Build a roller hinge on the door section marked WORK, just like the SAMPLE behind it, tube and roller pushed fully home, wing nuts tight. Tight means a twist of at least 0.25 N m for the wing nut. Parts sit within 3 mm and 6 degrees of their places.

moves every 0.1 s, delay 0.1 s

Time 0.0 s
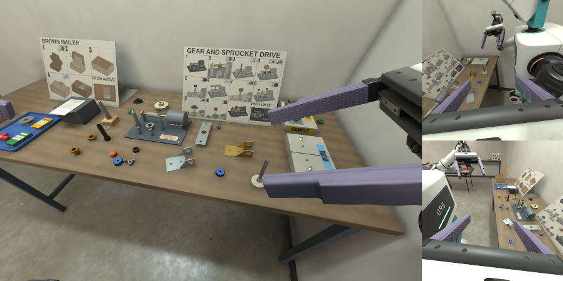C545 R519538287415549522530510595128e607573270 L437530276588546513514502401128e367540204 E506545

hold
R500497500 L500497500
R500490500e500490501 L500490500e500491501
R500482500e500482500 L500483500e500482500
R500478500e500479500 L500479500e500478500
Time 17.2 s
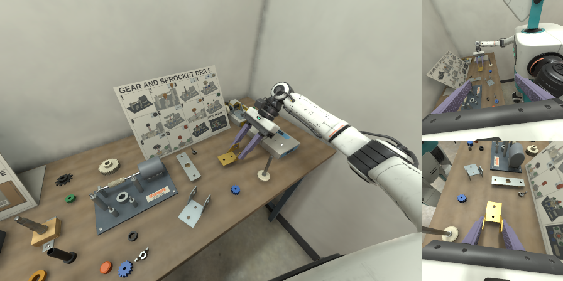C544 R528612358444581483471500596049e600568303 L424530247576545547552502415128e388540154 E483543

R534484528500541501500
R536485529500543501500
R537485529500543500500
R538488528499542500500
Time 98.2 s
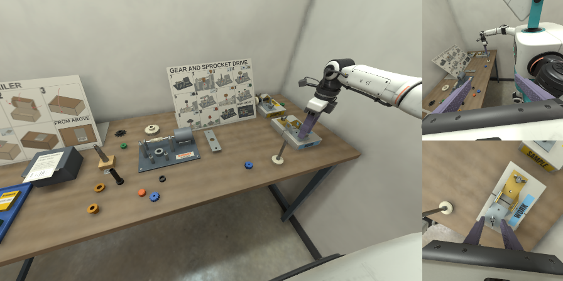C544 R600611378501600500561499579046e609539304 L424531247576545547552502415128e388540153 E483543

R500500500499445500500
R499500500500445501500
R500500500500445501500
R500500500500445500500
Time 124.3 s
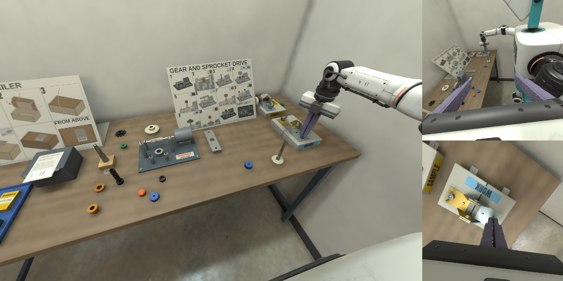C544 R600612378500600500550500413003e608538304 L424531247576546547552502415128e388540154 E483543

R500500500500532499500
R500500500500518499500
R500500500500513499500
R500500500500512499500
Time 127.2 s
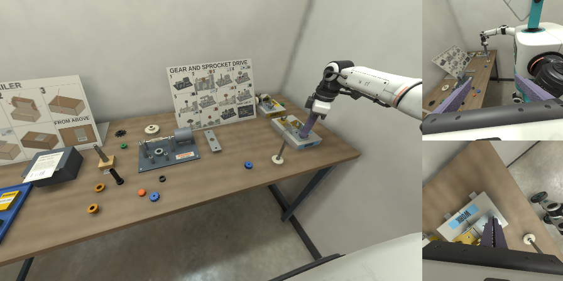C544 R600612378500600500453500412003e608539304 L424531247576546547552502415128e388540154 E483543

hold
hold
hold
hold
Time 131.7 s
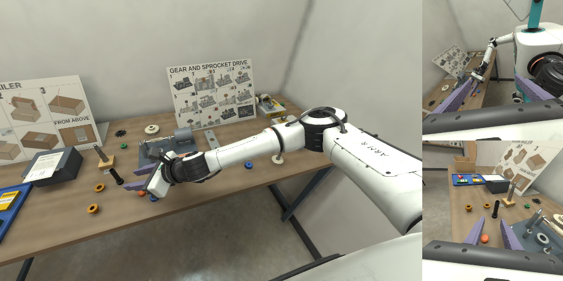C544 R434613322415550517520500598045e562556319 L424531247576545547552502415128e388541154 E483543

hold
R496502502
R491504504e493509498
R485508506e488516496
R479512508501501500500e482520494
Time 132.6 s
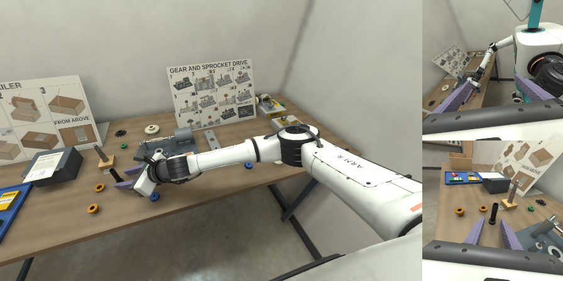C544 R419620327415550518520500598045e549566315 L424531247576546547552502415128e388541154 E483543

R489507503e488504496
R495503501e494502498
R498501501e498501499
Re499500500
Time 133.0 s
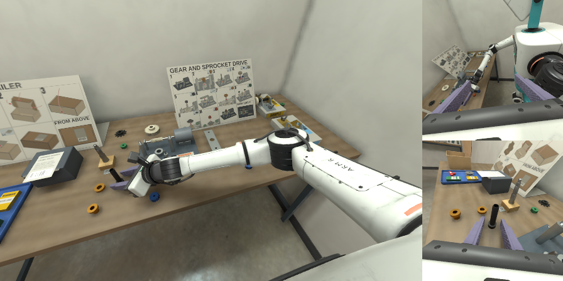C544 R416622328415550518521499598045e545567314 L424531247576546547552502415128e388541154 E483543

hold
R500500499
R500500500500500500460
R500500500500500500460
R500500500500500500460
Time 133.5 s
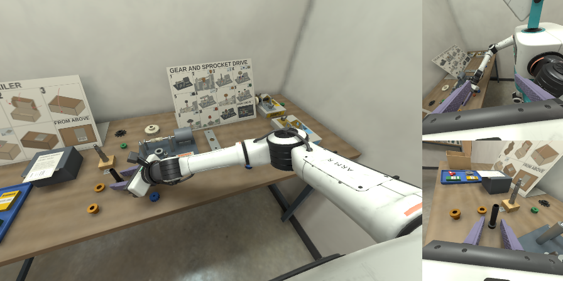C544 R416622328415550518521499598044e545567314 L424531247576546547552502415128e388541154 E483543

R500500500500500500467
hold
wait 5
R500497500
R501492499499500500500
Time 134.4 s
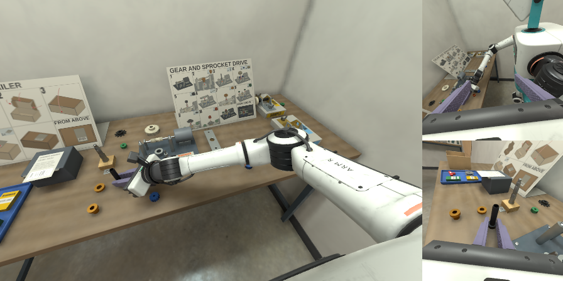C544 R416622328415550518521499598021e545567314 L424531247576545547552502415128e388541154 E483543

R503482498497501500500
R507475497495502500500e508481508
R518473493487506498500e515473511
R530475488477510496500
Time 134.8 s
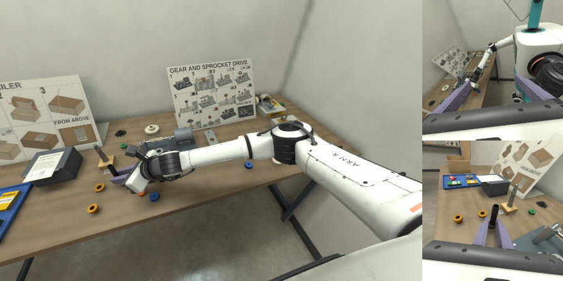C544 R420612326417553517526510596021e549559318 L424531247576545547552502415128e388541154 E483543

R541484484468514494500
R548493481462518492500
R549498482460521490500e532487502
R547501485460523489500e528489500
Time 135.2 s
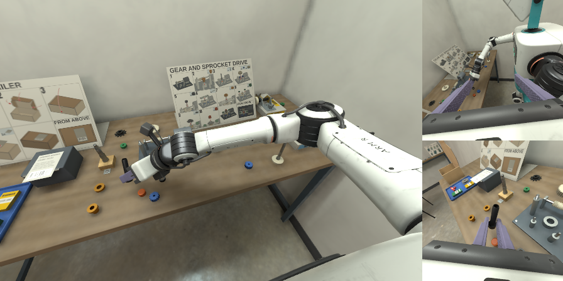C544 R437608320425566507548547574021e564551320 L424531247576545547552502415128e388541154 E483543

R544502490461525487500e523491499
R541500496462526485500e517491499
R538500502463527483500
R536500509465529482500
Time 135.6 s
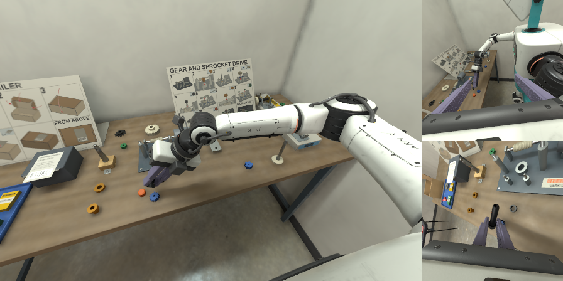C544 R459608317442581488581559506021e572548320 L424531247576545547552502415128e388541154 E483543

R534500515467530480500
R533499520469530479500
R530499522474527479500
R526499521479523481500
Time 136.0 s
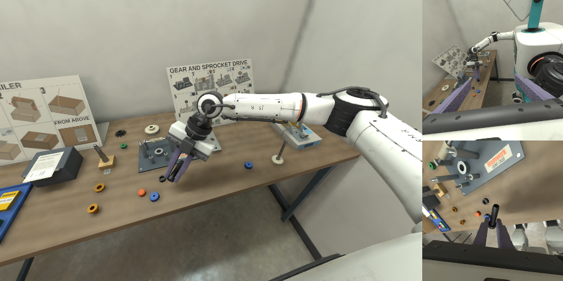C544 R472608324457586472584527453021e572545320 L424531247576545547552502415128e388541154 E483543

R518500515485516486500
R511500509491510492500
R505500505497505496500
hold
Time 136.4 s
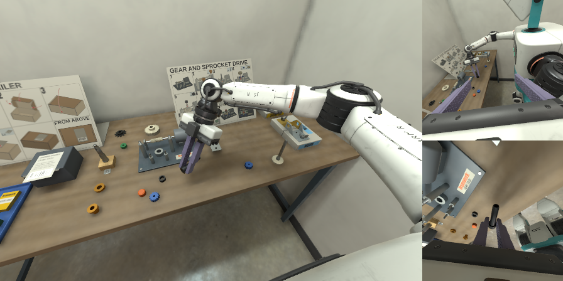C544 R479608329466586463574501433021e569543321 L424531247576546547552502415128e388541154 E483543

hold
hold
B500500496
B500500488
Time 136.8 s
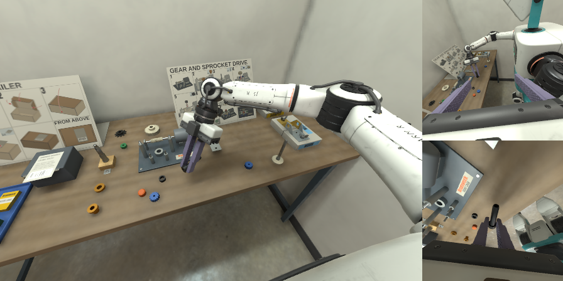C544 R479608330466587463574500432021e569543320 L424531247576545547552502415128e388541154 E483543

B500500478
B500500470
R501500500 B500500462
B500500454
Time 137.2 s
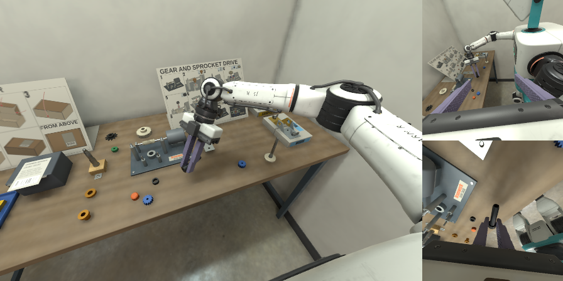C544 R479608330466587464574501433021e571543319 L424531247576545547552502415128e387541156 E483543

L501500501 B500500447
B500500442
R501500500 B500500436
B500500431
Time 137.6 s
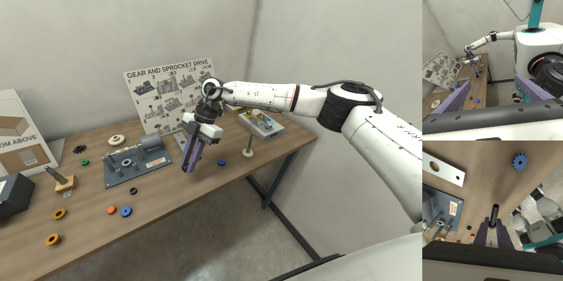C544 R479608330466587464574501432021e572543319 L424531247576545547552502415128e386541157 E483543

B500500427
B500500424
B500500422
R500499500 B500500421
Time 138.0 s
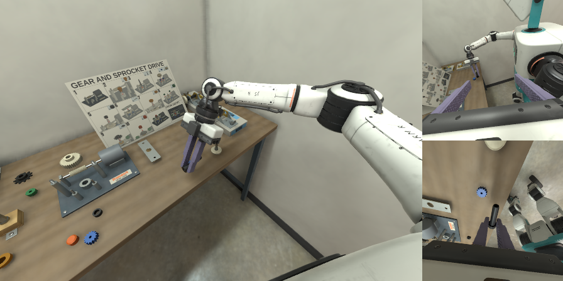C544 R479608330466587464574501432021e573543318 L424531247576545547552502415128e386541158 E483543

B500500421
B500500422
R500500500 B500500424
B500500427
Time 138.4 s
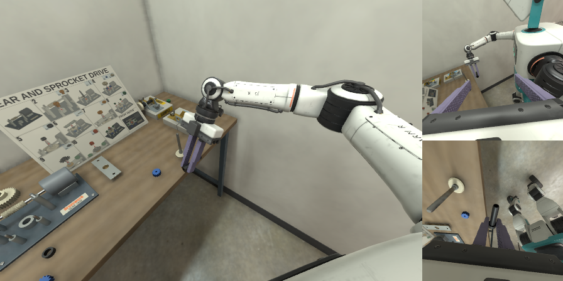C544 R479608330466587464574501432021e569543320 L424531247576545547552501414128e388541154 E483543

B500500431
B500500435
B500500440
B500500447
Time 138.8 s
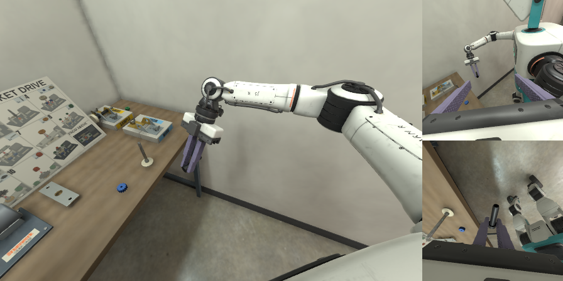C544 R479608330466587464574501432021e572543319 L424531247576546547552502414128e387541157 E483543

B500500454
B500500461
R499500500 B500500469
L499500499 B500500478
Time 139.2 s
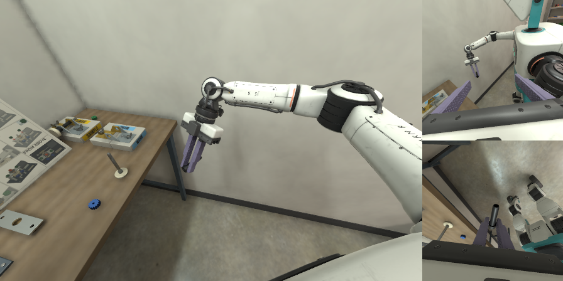C544 R479608330466587463574501432021e569543320 L424531247576546547552502415128e388541154 E483543

B500500487
R499499499
B504500506
B512500519
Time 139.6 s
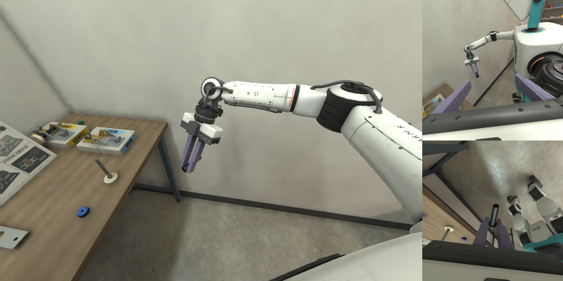C544 R479608330466587463574501433021e568543321 L424531247576546547552502415128e388541154 E483543

B520501533
R499501502 B528501545
L499500500 B534501555
R499500500 B538502563
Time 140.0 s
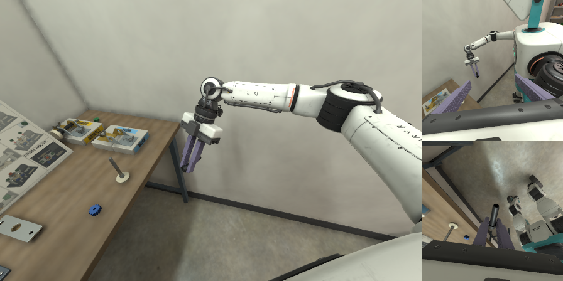C544 R479607330466587464574501433021e565543324 L424531247576546547552502415128e389541153 E483543

L499500500 B542503568
R499500500 B544503571
B544503572
B542503571
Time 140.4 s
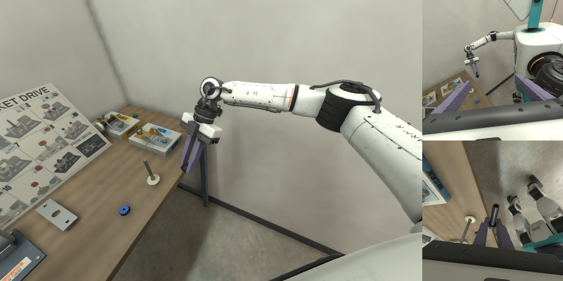C544 R479608330466587463574500433021e564543325 L424531247576546547552502415128e389541152 E483543

B539503566
B535502558
B530501549
B523501538
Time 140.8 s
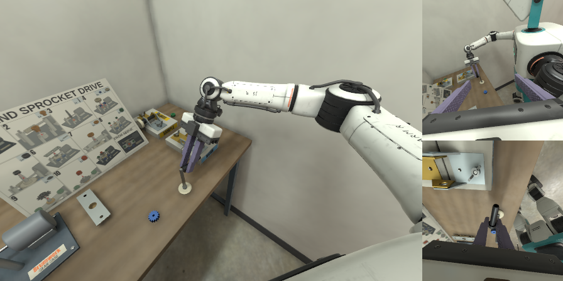C544 R479608330466587463574500433021e566543323 L424531247576545547552502415128e389541153 E483543

L501500499 B515501525
R501499499 B507500512
L501500500
hold
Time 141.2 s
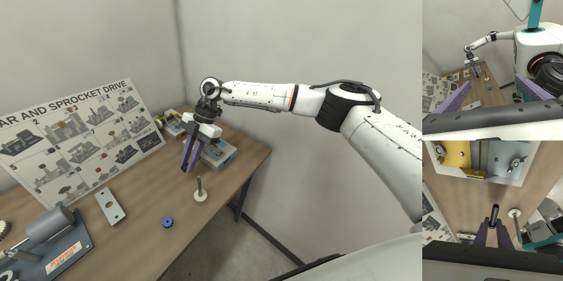C544 R479608330466587463574500433021e569543320 L424531247576545547552502415128e388541154 E483543

hold
hold
R500500500 L500500500
hold
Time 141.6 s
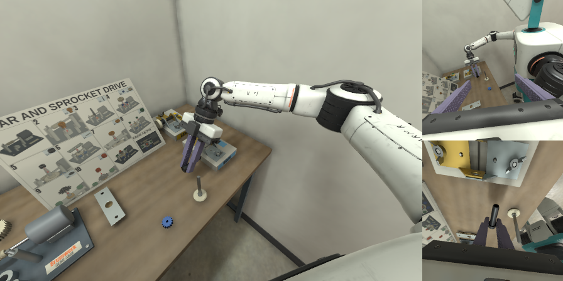C544 R479608330466587463574501433021e569543321 L424531247576546547552502415128e388541154 E483543

hold
R499502507
R497505516
R496508524
R495510529
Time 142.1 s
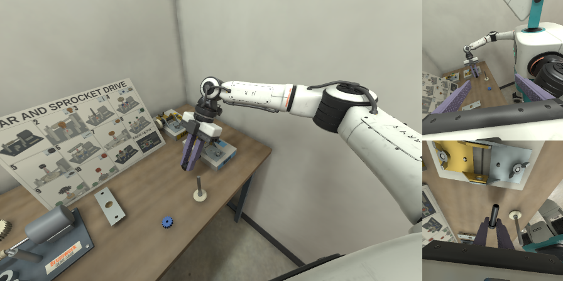C544 R478609334466586463574500433021e564545321 L424531247576546547552502415128e388541154 E483543

R496509526500501500500
R497506518
R498503510
hold
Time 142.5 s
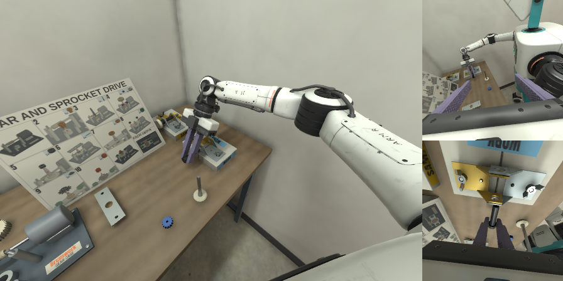C544 R476613344466586463573500432021e556546321 L424531247576546547552502415128e388541154 E483543

hold
hold
hold
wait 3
R501499501
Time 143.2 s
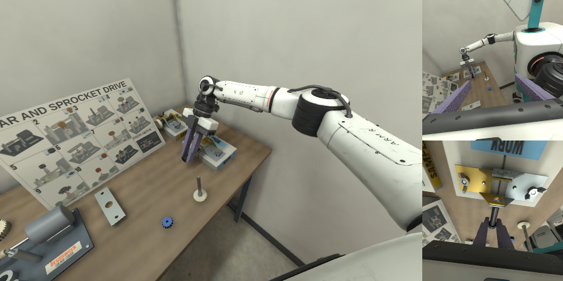C544 R476613345466586463573500432021e556546321 L424531247576545547552502415128e388541154 E483543

R503499503
R504499504499499500500
R504499504
R503500503
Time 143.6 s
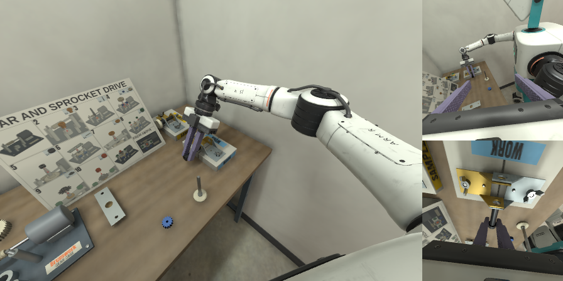C544 R478612346466586462574500433021e556546321 L424531247576546547552502415128e388541154 E483543

R503500504
R504500504
R504500504
R504500504
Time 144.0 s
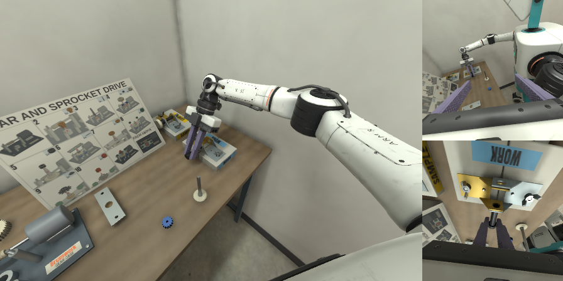C544 R479612348466586462574500433021e555546321 L424531247576546547552502415128e388541154 E483543

R504500504
R504500504
R503500504
R503500504
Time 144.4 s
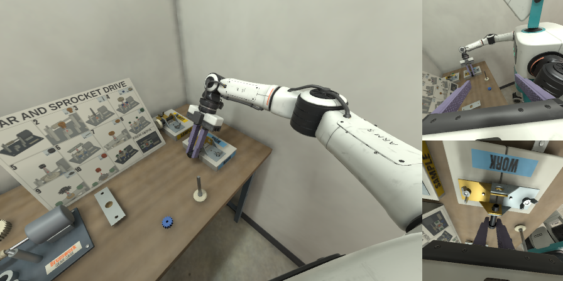C544 R481612350466586462574500433021e555546321 L424531247576546547552502415128e388541154 E483543

R504500504
R504500504
R504500504
R504500504
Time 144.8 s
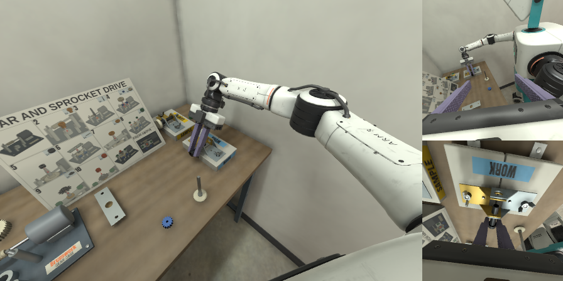C544 R483612352466586462574500433021e555546321 L424531247576546547552502415128e388541154 E483543

R504500504
R503500504
R503500504
R503500503
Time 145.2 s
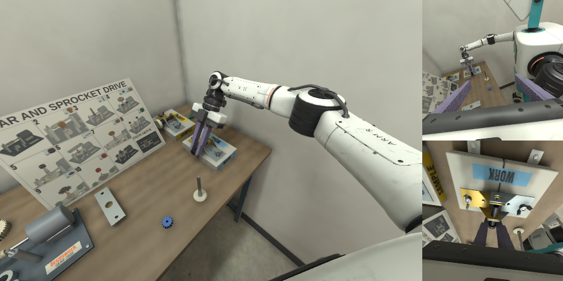C544 R484612353466586462574500433021e554546321 L424531247576546547552502415128e388541154 E483543

R502500502
hold
hold
R501500501500500500514
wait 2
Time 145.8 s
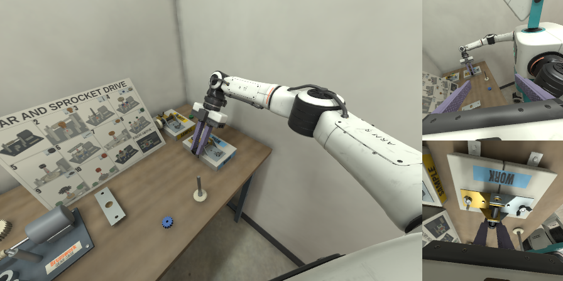C544 R485612354466586462574500433036e554546321 L424531247576545547552502415128e388541154 E483543

hold
hold
hold
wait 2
R499501499503500497500
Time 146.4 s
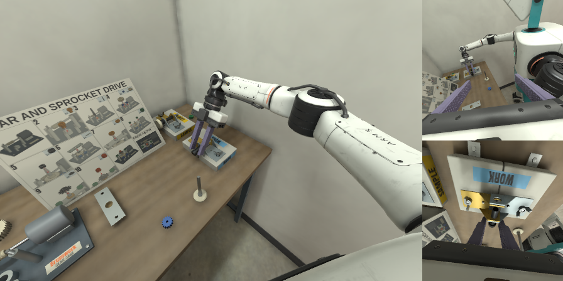C544 R485612354466586462574500433035e554546321 L424531247576546547552502415128e388541154 E483543

R499502498506500495500
R498502498509500492500
R498503498511500490500
R497502498512500489500
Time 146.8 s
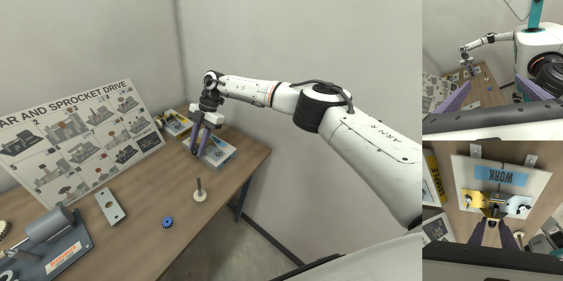C544 R484613353477594474574500433035e556542321 L424531247576545547552502415128e388541154 E483543

R498502498512500489500
R498502498513500489500
R498502498513500489500
R497501497512500489500
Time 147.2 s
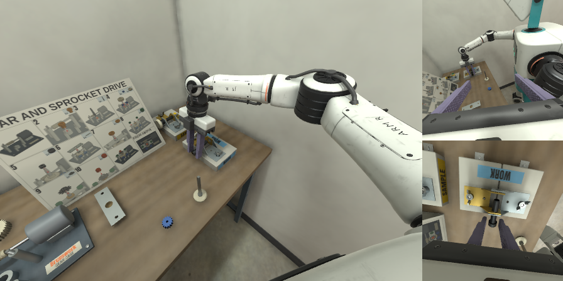C544 R483614352493600493574501433035e553536321 L424531247576546547552502415128e388541154 E483543

R498501498512500488500
R498501498512500488500
R498500498511500490500
R498500498508500492500
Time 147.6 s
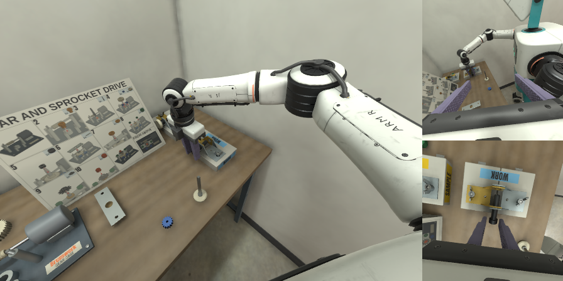C544 R482615351510599512574500433035e545532320 L424531247576546547552502415128e388541154 E483543

R499500498505500495500
hold
R500500500501500499500
hold
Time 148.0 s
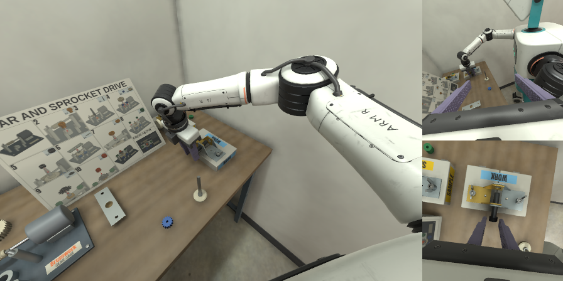C544 R482615351515597517574500432035e541531319 L424531247576546547552502415128e388541154 E483543

hold
hold
R500500500500500500464
hold
hold
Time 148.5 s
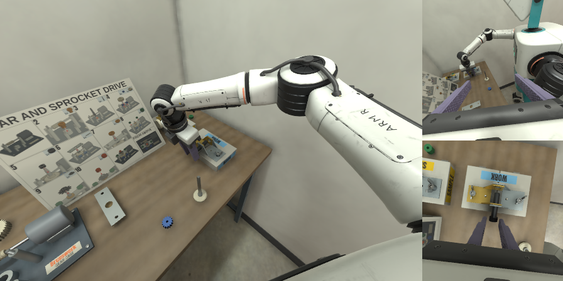C544 R482615351515597517574500432023e541531319 L424531247576546547552502415128e388541154 E483543

hold
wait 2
R501500500499500501500
R501499500497500502500
R501498500496500504500
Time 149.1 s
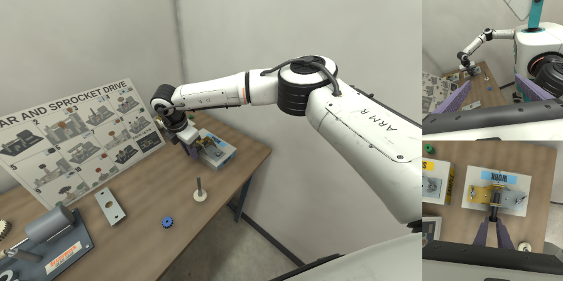C544 R482615351514598516574500433022e542531319 L424531247576545547552502415128e388541154 E483543

R501498501495500505500
R501497501493500506500
R501497501493500506500
R501498501495500505500
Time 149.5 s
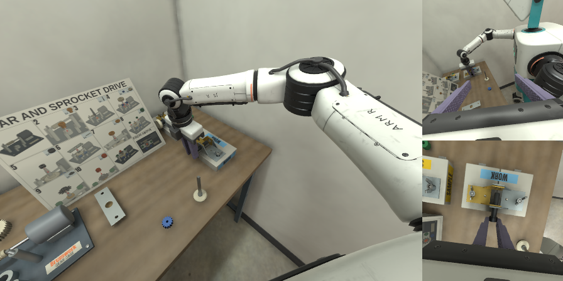C544 R482613351507600507574500433021e547532320 L424531247576545547552502415128e388541154 E483543

R502498502497500503500
R503499503498500501500
R503500504
R503500504
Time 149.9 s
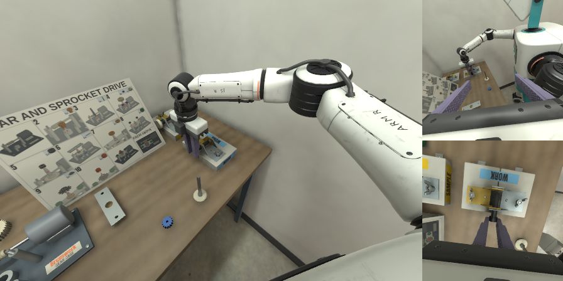C544 R483613352503600502574500433021e549533321 L424531247576545547552502415128e388541154 E483543

R504500504
R504500504
R504500504
R503500503
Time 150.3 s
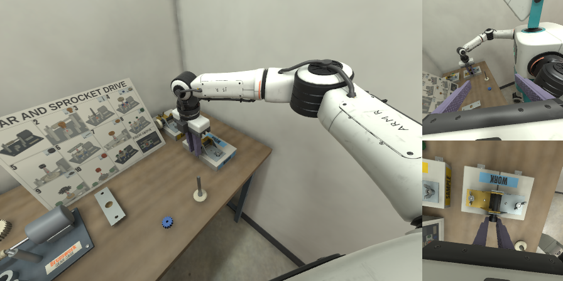C544 R485613354503600502574500433021e550533321 L424531247576545547552502415128e388541154 E483543

R503500504
R504500504
R504500504
R503500503
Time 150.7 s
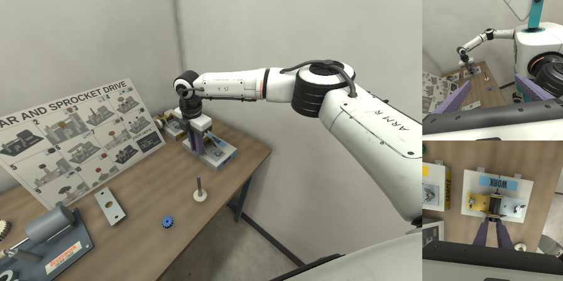C544 R486613355503600502574500433021e551533321 L424531247576545547552502415128e388541154 E483543

R503500503
R503500504
hold
hold
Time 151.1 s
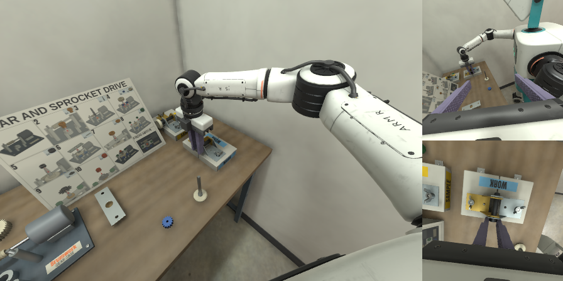C544 R487613356502600502574499433021e551534321 L424531247576545547552502415128e388541154 E483543

R500500500500500500500
hold
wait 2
R501500501500500500516
hold
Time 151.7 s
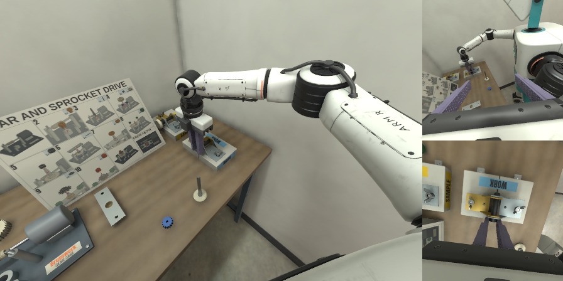C544 R486613355502600501574499433021e551534321 L424531247576545547552502415128e388541154 E483543

hold
R500500500
hold
hold
hold
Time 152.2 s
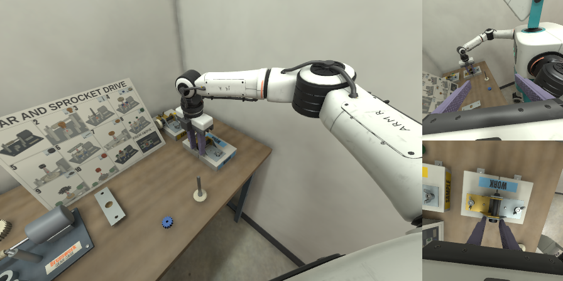C544 R487613356502600501574499433037e551534321 L424531247576545547552502415128e388541154 E483543

R500498500
R500495500501501500500
R498489497501500500500
R497483494500496501500
R499480490499489505500
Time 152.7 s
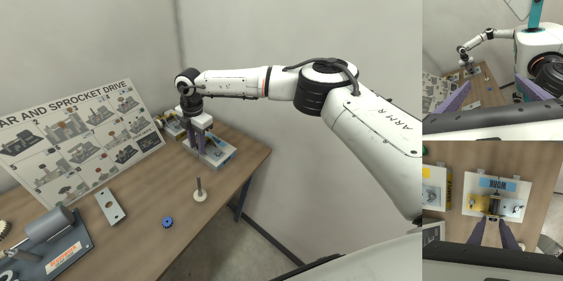C544 R486609355502600502575500434037e552531321 L424531247576545547552502415128e388541154 E483543

R503482487498480508529
R506487484498470512500
R509493482499462516500
R511496480502458518500
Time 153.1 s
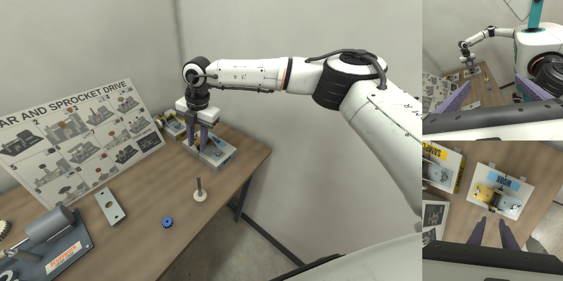C544 R488602348487599498593512465041e569531321 L424531247576545547552502415128e388541154 E483543

R512498479505457520500
R512498478507457521500
R512498479510458522500
R512498479513459523500
